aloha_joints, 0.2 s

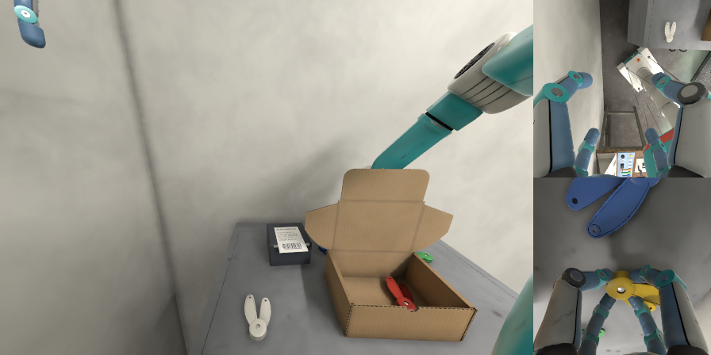R joints 53 84 -104 84 -86 36 -96, 332 -607 931, 2 -9 -100, 30 -95 9, 28, tips 0 -23 123, 22 0 123, 0 19 123, -20 0 123. L joints 106 30 -65 72 -72 105 -16, 456 34 1381, -4 -4 -100, 9 -100 3, 89, tips 0 51 123, 51 0 123, 0 -51 123, -51 0 123. Torso joints 659. Base. Head -40 17. Camera 148 -61 1299, 73 -62 -30, -65 -76 0
[1.854, 0.521, -1.130, 1.258, -1.258, 1.828, -0.279, 0.71, 0.000, 0.051, 0.123, 0.051, 0.000, 0.123, 0.000, -0.051, 0.123, -0.051, 0.000, 0.123, 0.918, 1.460, -1.823, 1.458, -1.505, 0.624, -1.673, 0.23, 0.000, -0.023, 0.123, 0.022, 0.000, 0.123, 0.000, 0.019, 0.123, -0.020, 0.000, 0.123, 0.659, 0.000, 0.000, 0.000, -0.701, 0.302]

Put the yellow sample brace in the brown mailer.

[1.854, 0.521, -1.130, 1.256, -1.258, 1.828, -0.281, 0.71, 0.000, 0.052, 0.123, 0.052, 0.000, 0.123, 0.000, -0.052, 0.123, -0.052, 0.000, 0.123, 0.991, 1.499, -1.790, 1.514, -1.478, 0.740, -1.771, 0.11, 0.000, -0.014, 0.119, 0.006, 0.000, 0.116, 0.000, 0.002, 0.116, -0.006, 0.000, 0.116, 0.659, 0.000, 0.000, 0.000, -0.701, 0.302]
